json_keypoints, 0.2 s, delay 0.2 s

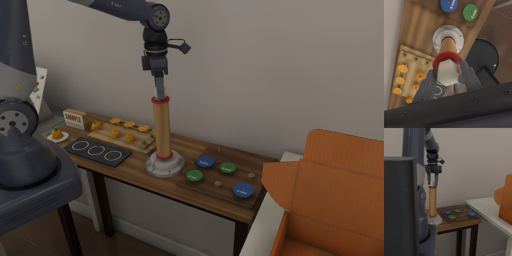R 460 -62 279, 1 0 -100, -50 -87 0, 44. Camera -52 -792 648, 58 65 -49, 74 -67 -2
{"arm": {"points": [459.6, -62.4, 399.4, 476.5, -34.5, 279.5, 444.2, -90.1, 279.3]}}

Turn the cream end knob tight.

{"arm": {"points": [460.3, -62.5, 399.3, 449.8, -31.6, 279.5, 471.4, -92.2, 279.2]}}
